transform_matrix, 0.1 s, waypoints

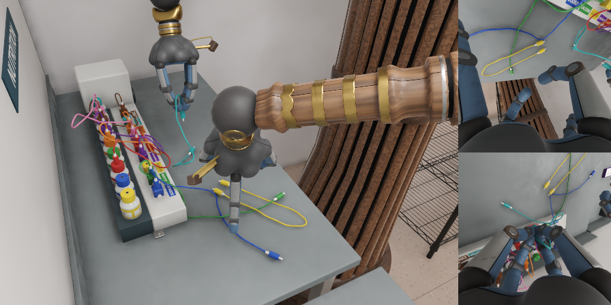R 550 -152 1060, 10 39 -92, 86 43 28, 0, tips 0 -10 179, 11 -1 180, 0 9 180, -9 1 179. L 528 112 1028, -30 -44 -85, 82 -57 1, 26, tips 0 23 163, 146 0 158, 0 -23 163, -144 0 159. Base. Camera 861 629 1562, -40 -67 -63, -86 51 1
right matrix: -0.506 0.856 0.102 0.550 0.813 0.435 0.387 -0.152 0.287 0.279 -0.916 1.060; gripper: 0.000; thumb: 0.000 -0.010 0.179; index: 0.011 -0.001 0.180; middle: 0.000 0.009 0.180; ring: -0.009 0.001 0.179
left matrix: 0.487 0.820 -0.300 0.528 0.693 -0.572 -0.438 0.112 -0.531 0.006 -0.847 1.028; gripper: 0.026; thumb: 0.000 0.023 0.163; index: 0.146 0.000 0.158; middle: 0.000 -0.023 0.163; ring: -0.144 0.000 0.159
base: 0.000 0.000 0.000

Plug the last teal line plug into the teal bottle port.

right matrix: -0.458 0.886 0.068 0.571 0.873 0.434 0.221 -0.267 0.166 0.160 -0.973 1.053; thumb: 0.000 0.011 0.165; index: -0.020 0.000 0.158; middle: 0.000 -0.022 0.157; ring: 0.021 0.000 0.157
left matrix: 0.877 0.288 -0.385 0.524 0.263 -0.958 -0.117 0.035 -0.402 0.002 -0.915 1.028; thumb: 0.000 0.025 0.163; ring: -0.147 0.000 0.157
